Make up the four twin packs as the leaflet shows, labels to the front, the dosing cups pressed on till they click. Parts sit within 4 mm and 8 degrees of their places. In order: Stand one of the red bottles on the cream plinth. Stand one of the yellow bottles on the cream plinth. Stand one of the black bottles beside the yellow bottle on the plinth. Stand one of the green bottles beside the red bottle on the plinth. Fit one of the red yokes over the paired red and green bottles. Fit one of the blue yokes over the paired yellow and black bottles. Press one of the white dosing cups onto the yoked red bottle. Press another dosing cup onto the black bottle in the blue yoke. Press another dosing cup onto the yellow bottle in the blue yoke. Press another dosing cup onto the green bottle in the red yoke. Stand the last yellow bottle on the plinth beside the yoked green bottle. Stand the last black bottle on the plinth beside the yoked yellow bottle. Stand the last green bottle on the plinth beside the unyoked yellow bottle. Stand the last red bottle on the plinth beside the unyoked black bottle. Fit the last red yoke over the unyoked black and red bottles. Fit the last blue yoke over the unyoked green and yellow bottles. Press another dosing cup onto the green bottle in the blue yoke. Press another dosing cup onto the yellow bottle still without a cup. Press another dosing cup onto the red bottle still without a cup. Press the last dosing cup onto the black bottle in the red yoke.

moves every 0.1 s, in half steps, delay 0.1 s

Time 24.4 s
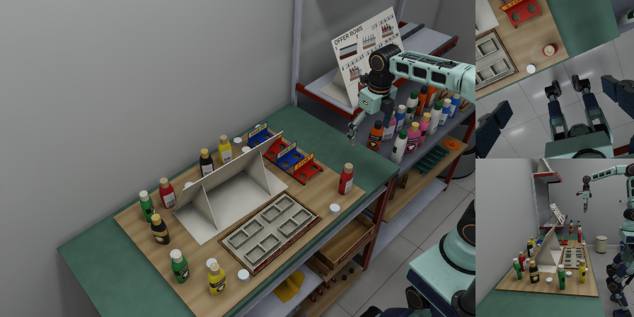C546 R595732494499600500585500553138e646653423

hold
B501501500
B502505502
B504510504
B506515505
B507519506
B509523508
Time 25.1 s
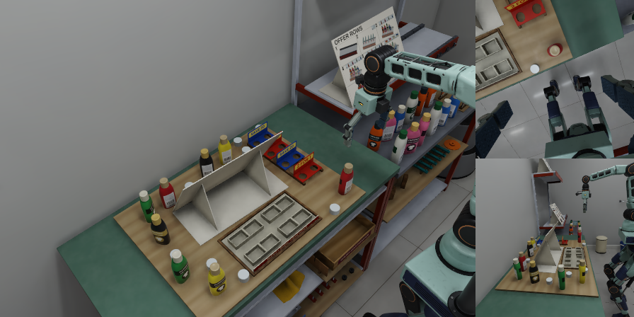C546 R590732493499600500584501554138e642653422

B510527510
B512531511
B513534511
B514535512
B514537513
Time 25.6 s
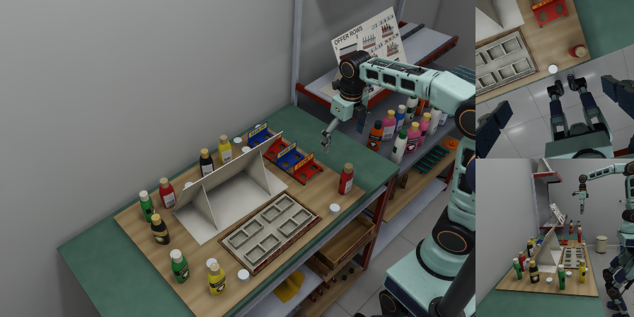C546 R571732487499600500582500557138e625653418

B514537513
B514537513
B514537513
B514536512
B513534511
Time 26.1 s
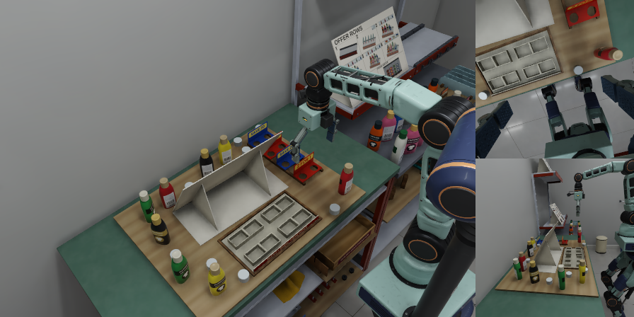C546 R546732478499600500579500561138e603653412

B512531511
B511528510
B510524509
B508521507
B506516505
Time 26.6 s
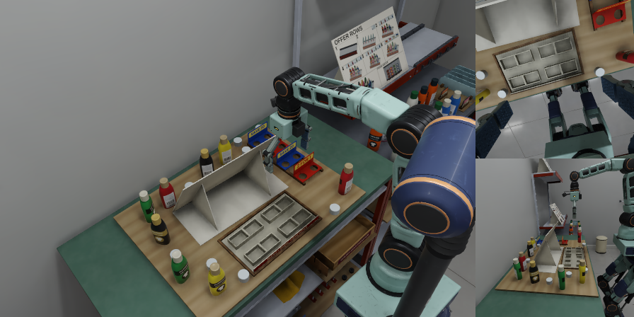C546 R526732470500600500577500564138e586653406

B505512504
B503507503
hold
hold
hold
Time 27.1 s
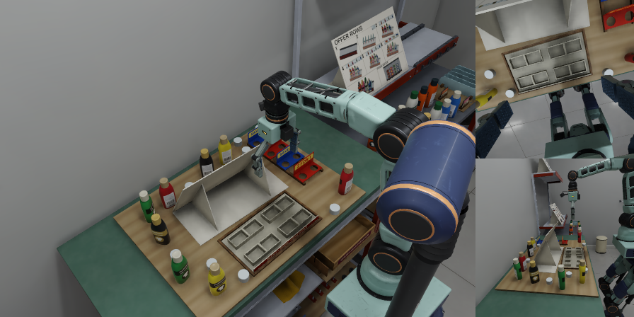C546 R519732467500600500576500565138e580653404

hold
hold
R517510513499506498460
R534520528496510498460
R554532542495516496460
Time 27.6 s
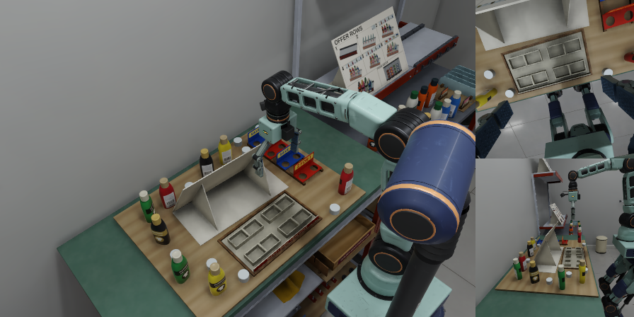C546 R520733468500600500577500564135e580653404

R570540548495522496460
R580544549496524498460
R583542550500524500460
R582542546503524501465
R585540546503524501500
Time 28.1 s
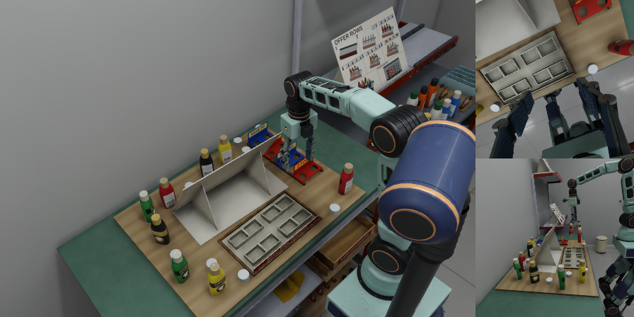C546 R539743481501600496588501548069e579653409

R588542547503524501500
R584542545504524500500
R581542544504524500500
R583544547503524498500
R584542549503524498500
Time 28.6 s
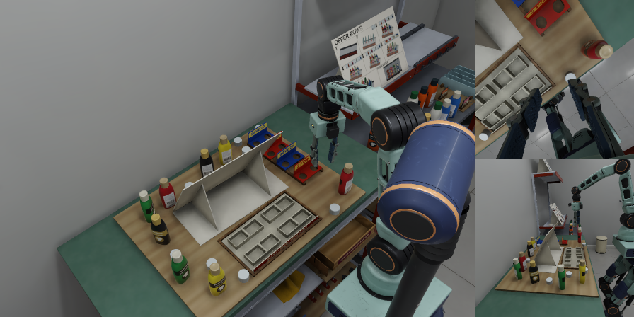C546 R562755493500600498596501527048e580654414

R582538546503524501500
R577534542503522501500
R568532538503520498500
R545528524503514498500
R527522514502508499500
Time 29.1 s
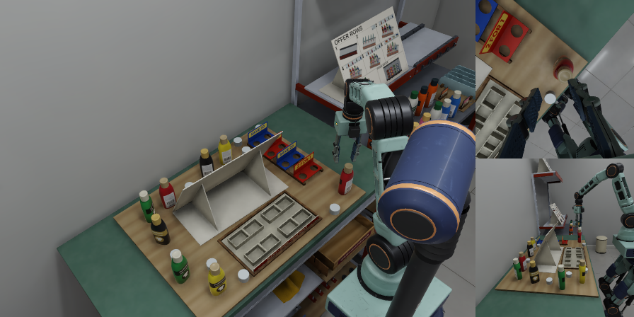C546 R583765505499600499600501506048e578658426

R510512505
R502504503
R500500500
hold
R500502500
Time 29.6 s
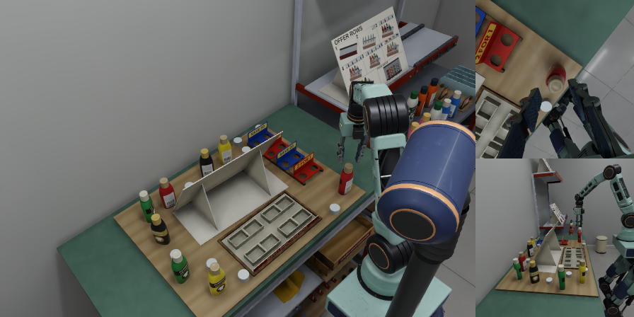C546 R587768507500600500600500502048e578659429

R502516499
R504532500
R504540500
R502540499
R499536498
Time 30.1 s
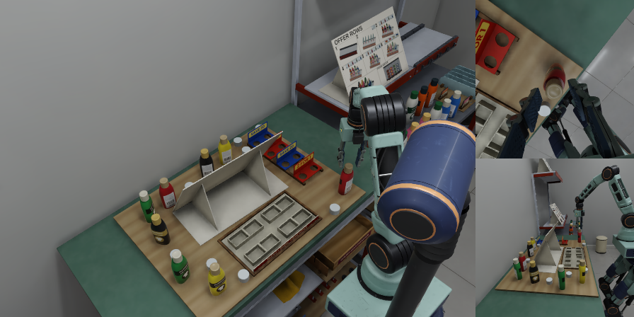C546 R587775507500600500600500502048e577660431

R500528500
R501514502
R500504500
hold
hold
R500500500502500499460
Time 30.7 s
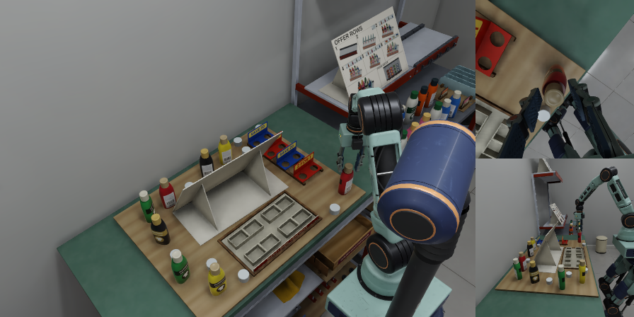C546 R587780507500600500600500502048e577662434

R500500500502500499460
R500500500500500500460
R500500500500500500462
hold
hold
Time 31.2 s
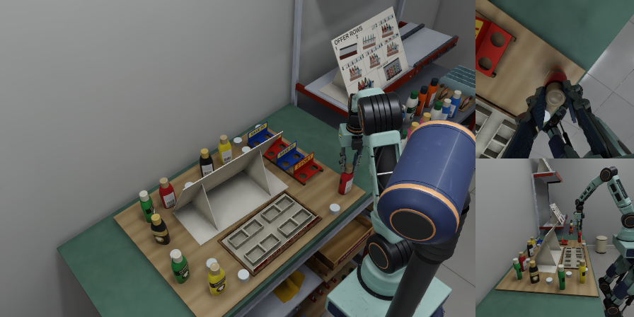C546 R587780507500600501600500502029e577662433

R500498500
R496482498498496501500
R490468495498488501500
R471466487500470500500
R453476477500454500500
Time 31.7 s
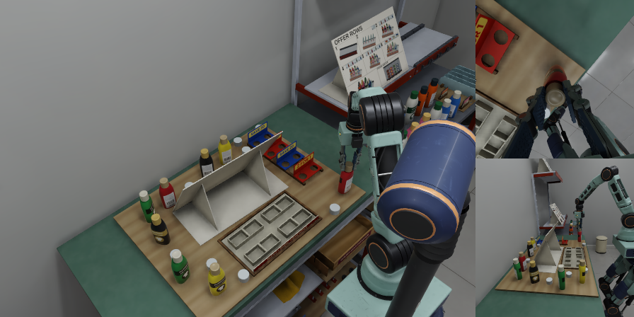C546 R586777506500600500600500506029e577661432

R439482470500440500500
R432484467500432500500
R428486467500428500500
R427488465498428501500
R430488466498430501500
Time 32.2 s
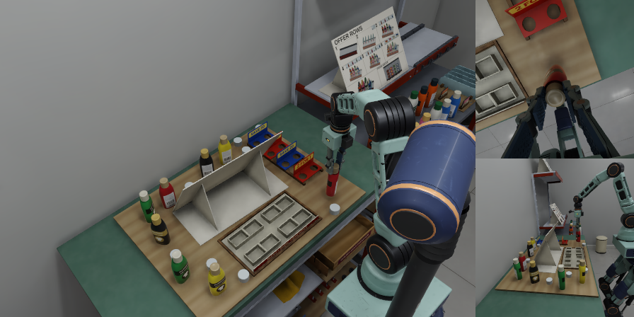C546 R570771498500600501581499559029e578657422

R430486466498432501500
R431488465498430501500
R430490466500430500500
R430490466500430500500
R430492466498430501500
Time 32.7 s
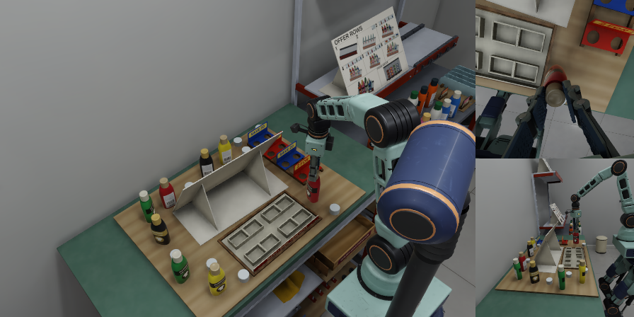C546 R551769489500600501527499596029e578655417

R430496466498430501500
R431500465498430501500
R431500465500430500500
R431500465501430502500
R430502466499430503500
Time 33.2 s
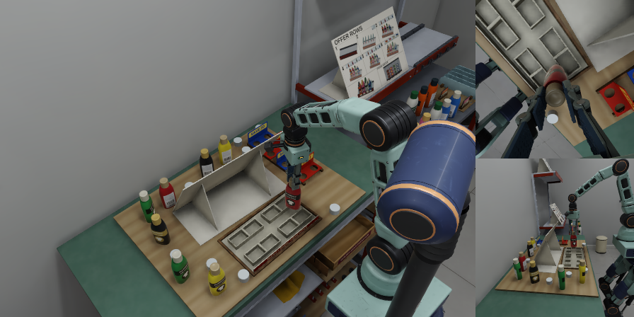C546 R532768479500600500461500592029e575655416

R429502464498428501500
R430502466500430500500
R429500464500430500500
R432498467500432500500
R434498470499436503500e474508504
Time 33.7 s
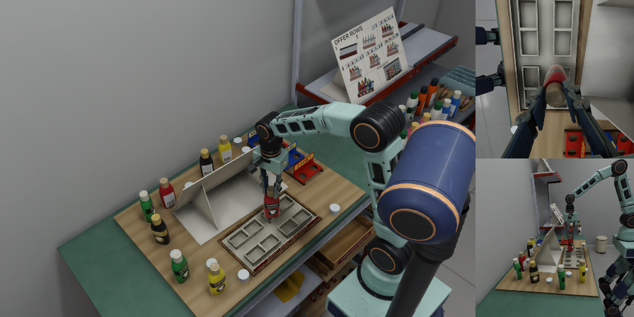C546 R513768470500600500413500549029e570657417

R444500474498444501500
R454502479500454500500
R467506485501468502500
R482508490499482503500
R492506495498492501500
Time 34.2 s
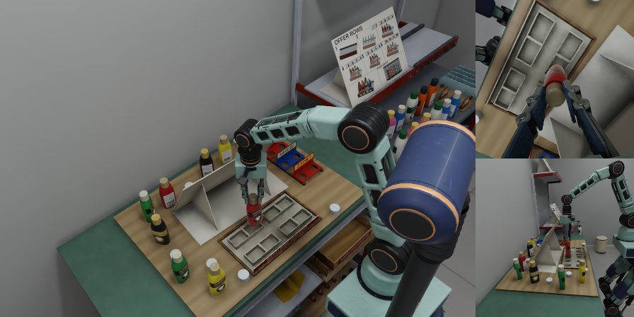C546 R499769463500600501400500503029e564659419

hold
hold
hold
hold
hold
R500512496
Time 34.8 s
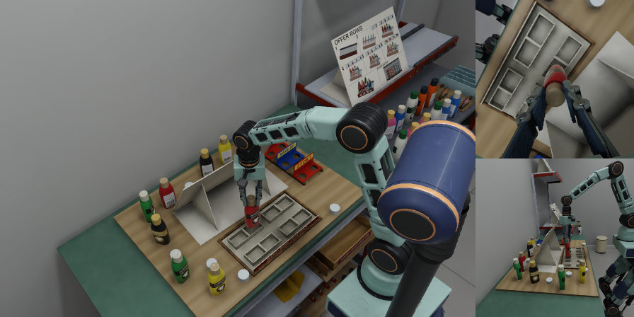C546 R498770463500600500400500499029e563660420

R499526494
R498530497498500501500
R499526498
R500524500
R500520500
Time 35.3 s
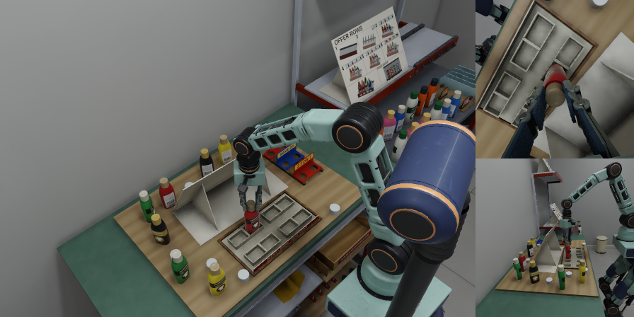C546 R498776462499600499400499499029e561661421

R500510500
hold
hold
hold
R500500500499500498514
hold
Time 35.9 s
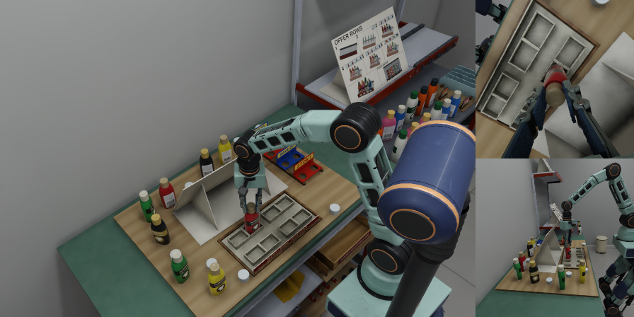C546 R498779462499600499400499499029e560662422

R500500500
hold
hold
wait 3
R499478498500502500500
R499460494500506500500
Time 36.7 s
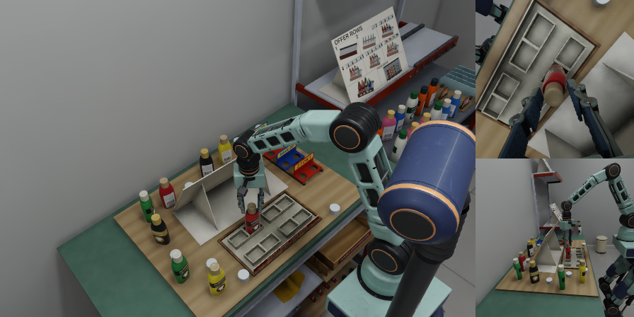C546 R498779462500600499400500499043e560662422

R492462476501520502500
R484476456502538499505
R476486438502556499500
R466490427500566500500
R461492421500570500500
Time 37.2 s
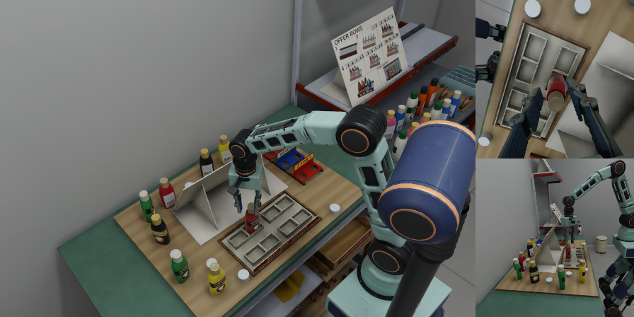C546 R494771453499600500404499526043e562659416

R457494419499572498500
R454494418498572501500
R455496420498572501500
R458496420498572501500
R457498419500572500500
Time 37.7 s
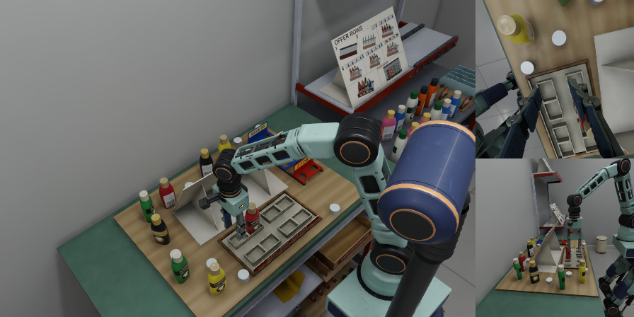C546 R482769429499600500446500584048e557659407

R459496422500570500500
R462492427498564501500
R466492437498556501500
R473494449500546500500
R482502467500532500500
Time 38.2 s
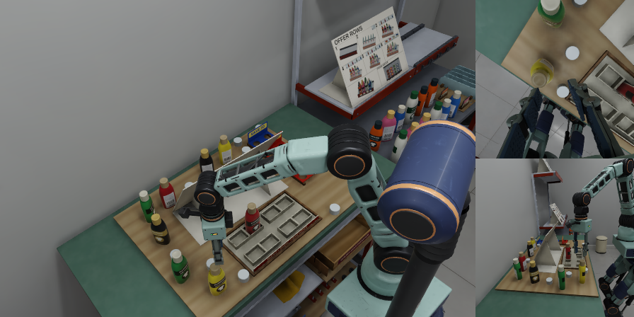C546 R472767411499600500498500600048e552661401

R489508479500520500500
R495506491
R498502497498502501500
R500500500
hold
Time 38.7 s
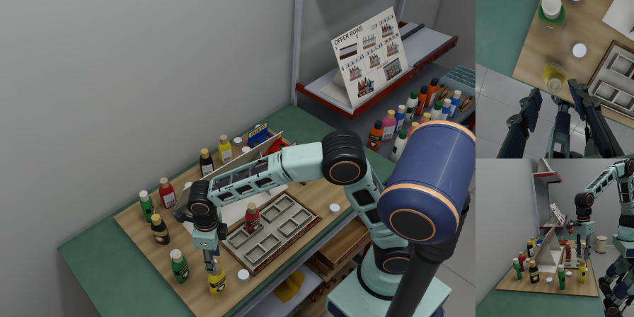C546 R469768406500600500515500599048e549662399

hold
hold
R498516501
R498532501
R500542500
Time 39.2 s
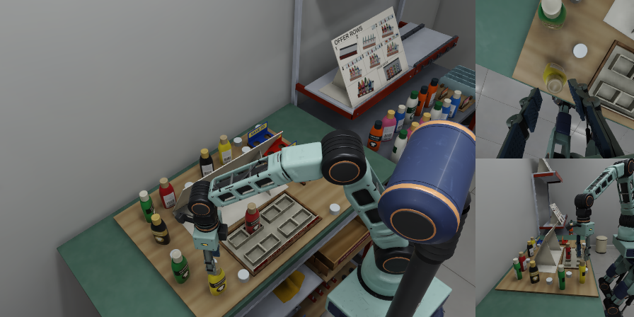C546 R469771406499600500515500599048e549662399

R500542500
R500534500
R500526500
R500512500500500500500
hold
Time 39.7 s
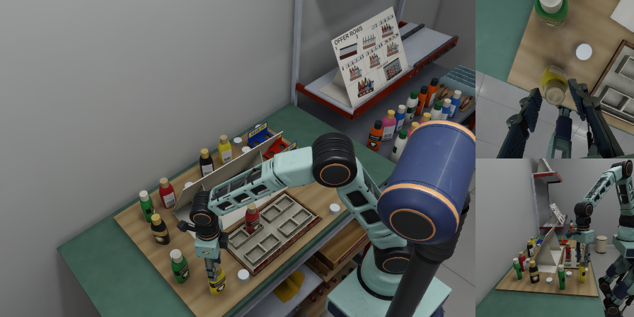C546 R469780406499600500515500599048e545664400

R500500500
hold
R500500500500500500460
R500500500500500500460
R500500500500500500460
R500500500500500500460
hold
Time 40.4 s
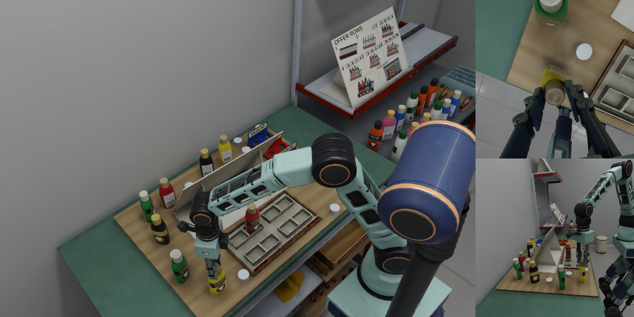C546 R469780406500600500515500599030e545665400

hold
R501498502
R501482506
R505464516
R513456544499500503500
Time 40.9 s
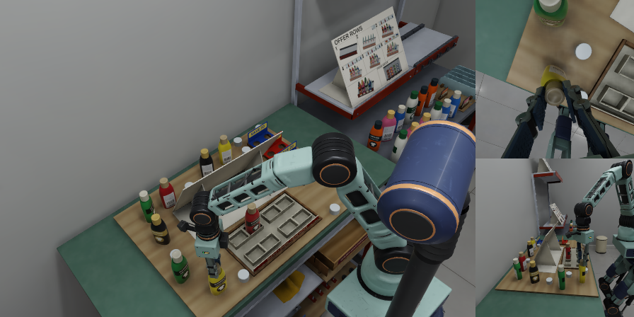C546 R469778406500600500515500599029e545664400

R519456573500500504500
R525460590501500506500
R527464596501500506500
R524468596501500506500
R521468598503500508500
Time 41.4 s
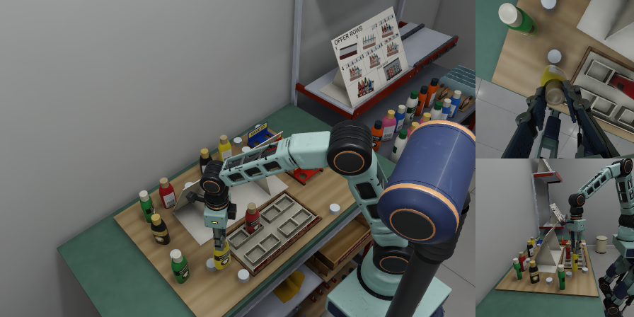C546 R475768425495600500514501599029e555660405

R519470599503500508500
R520470601503502508500e514498515
R523474598503502508500
R529476597503500508500
R540482595501500506500
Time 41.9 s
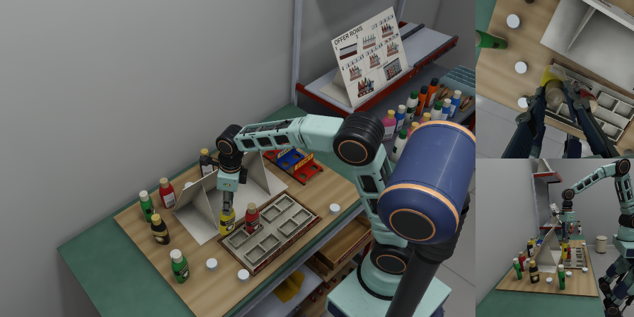C546 R480760452488599501515500599029e560659410

R551490591
R564498580
R575504569
R585512558502498496500
R589518549500498493500
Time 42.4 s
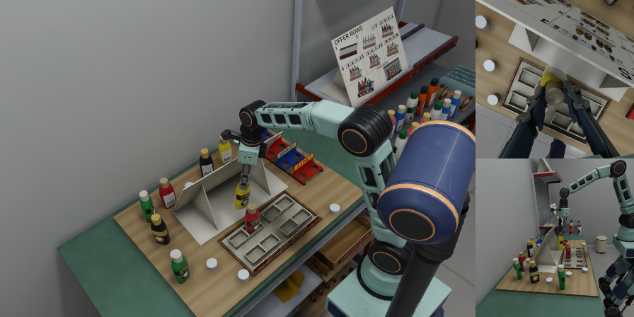C546 R495758475485599502515500599029e565658416

R592522542500496488500
R596528537498496485500
R587530531498496485500
R573530523499496487500
R552528515501496490500
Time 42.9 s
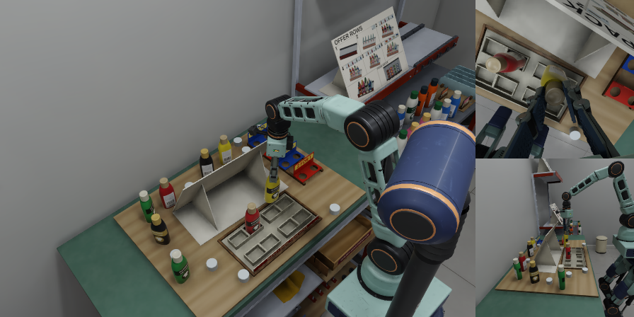C546 R520765486494600500512500599029e568658420

R531522509500498493500
R514512503
R504502502
hold
R500498500
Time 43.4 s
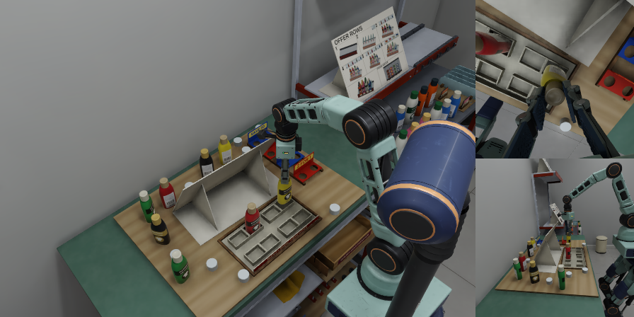C546 R528770489500600500510500600029e568659422

R499500498
R499512498499500503500
R502526499
R503530501
R502528499
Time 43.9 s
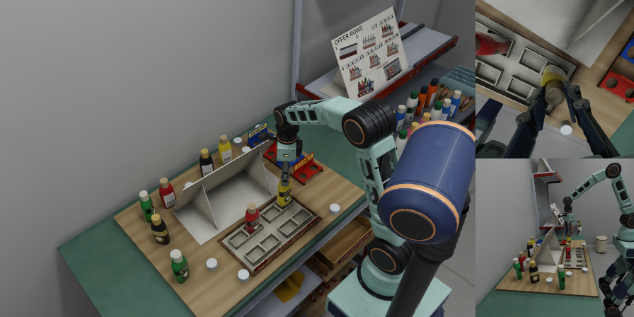C546 R528773489499600500510500600029e567659423

R499524498
R500520500
R500510500
hold
hold
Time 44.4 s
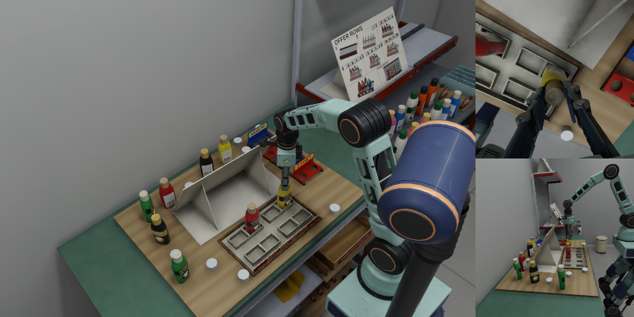C546 R528778489499600500510500600029e566661425

R500500500500500500514
hold
hold
hold
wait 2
R499478498
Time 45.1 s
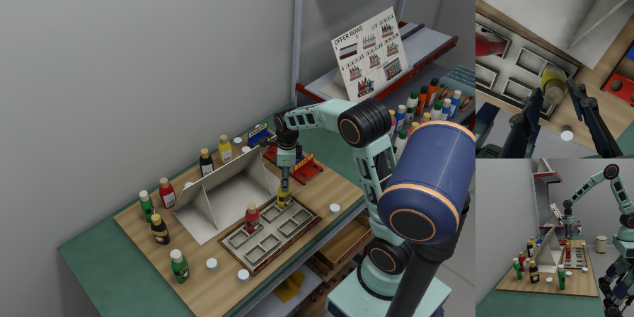C546 R528778489499600500510500600043e566661425

R492456495501502502505
R470444486500506504500
R444444474501512506500
R426448464501516506500
R420448458501516509500
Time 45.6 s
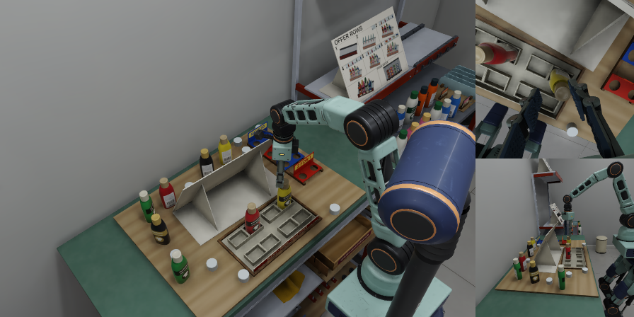C546 R522768486496600501514500599048e568658420

R415448458502516511500
R418448459502518511500
R417448457502518511500
R417446457503516512500
R415448458503516512500
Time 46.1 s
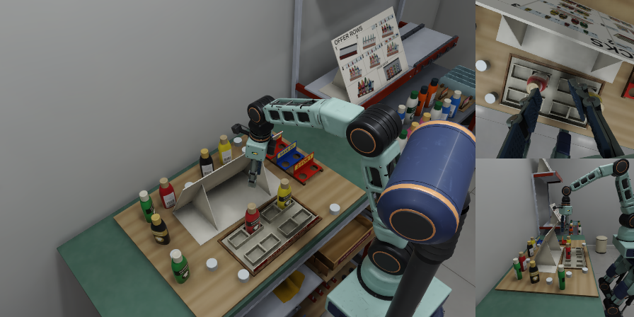C546 R500753474488599504530500595048e568657413

R415450461503516512500
R412454465505516511500
R409458467506516513500
R404464470506514513500
R401472477505514511500
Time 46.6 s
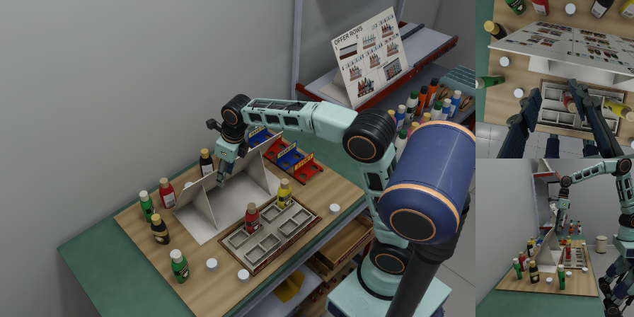C546 R476740464478597511545500589048e564657409

R397486481505516511500e439522496
R394500485506516510500
R397516486505514509500
R401530488504516507500
R407548482503518505500
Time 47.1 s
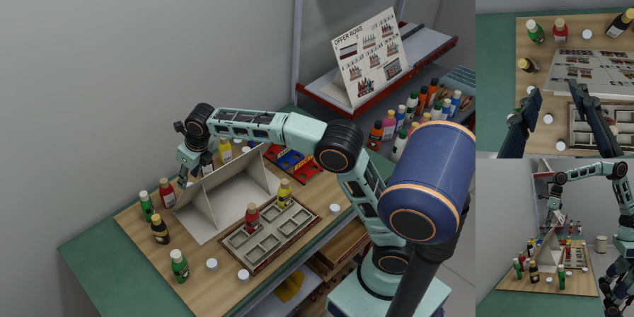C546 R448737458473594519557500582048e547664409

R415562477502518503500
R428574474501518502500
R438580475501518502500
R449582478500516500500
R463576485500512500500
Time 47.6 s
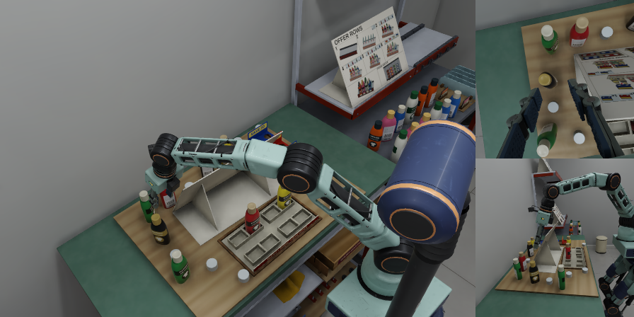C546 R427754452475594524570500571048e527680407

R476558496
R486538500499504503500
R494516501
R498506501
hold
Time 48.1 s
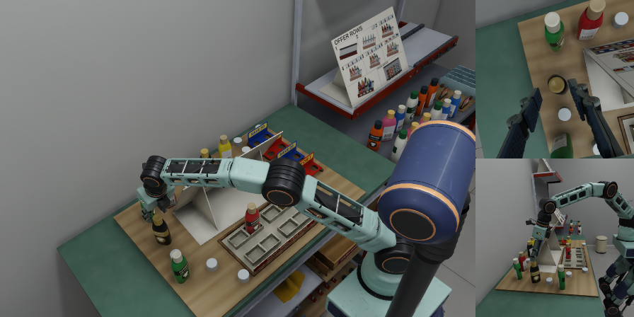C546 R420768450477594525575501566048e519689407

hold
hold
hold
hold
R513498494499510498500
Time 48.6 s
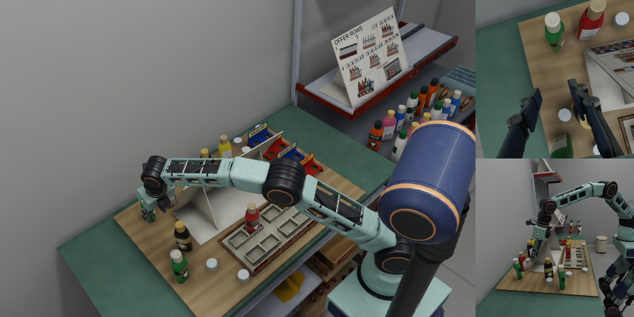C546 R420768451477594525575501566048e519688407

R525498487495520496500
R532496483494528494500
R537498484494532494500
R541500482492534495500
R541500482493534497500
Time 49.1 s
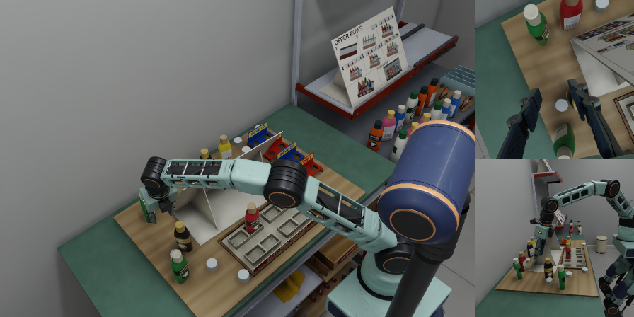C546 R427767447485596525586501550048e520686404

R540498485495534496500
R537496484496530498500
R530500491497524499500
R520506495497516499500
R509506499499508498500
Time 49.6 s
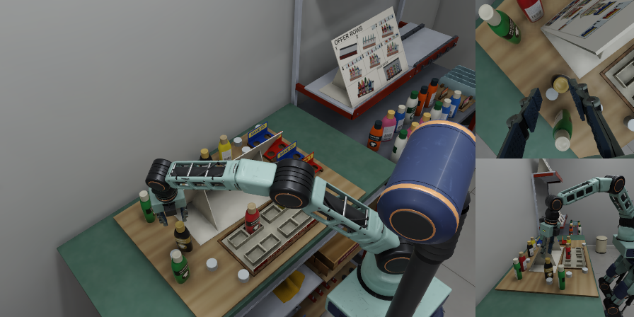C546 R437767443493597524597501524048e524682400

hold
hold
hold
R499500503494508499500
R500500504492514498500
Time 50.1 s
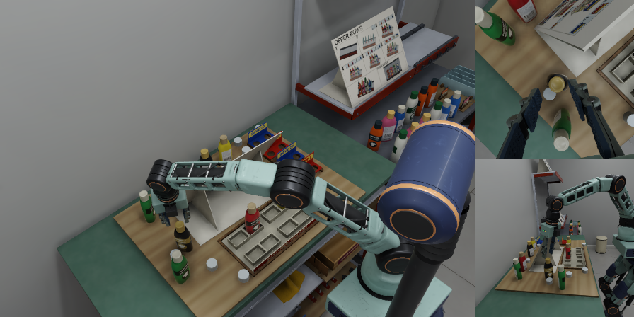C546 R438768443494597524598501520048e524682399

R501500506489518497500
R501500502487518498500
R501500502490516499500
R501502502493512500500
hold
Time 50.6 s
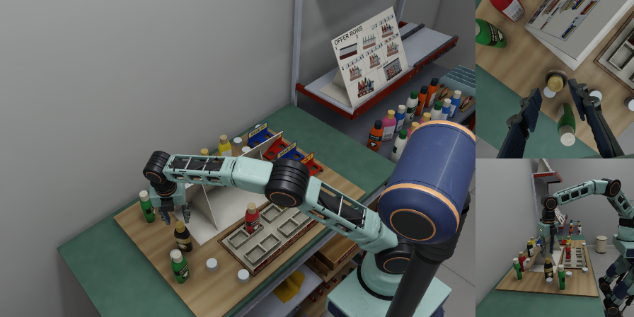C546 R438768444499599515600500505048e521686404

hold
hold
R501516502
R500532504
R500542504
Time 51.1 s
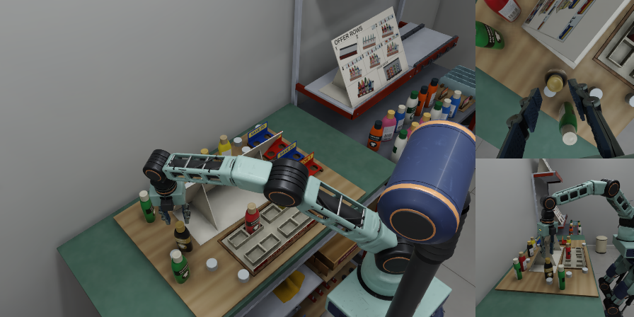C546 R438769444499599513600501503048e520687405

R499542506
R500536504
R500524504
R501512502
hold
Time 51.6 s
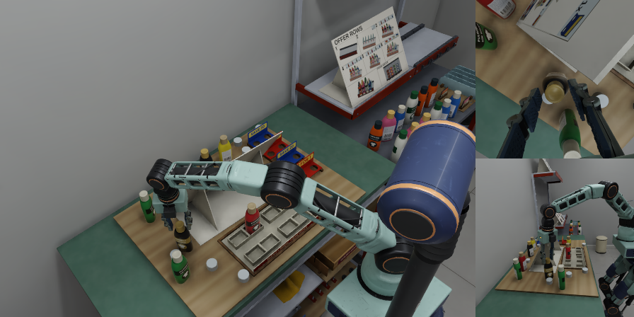C546 R438778446499599513600500503048e519689405

hold
hold
R500500500500500500460
R500500500500500500460
R500500500500500500460
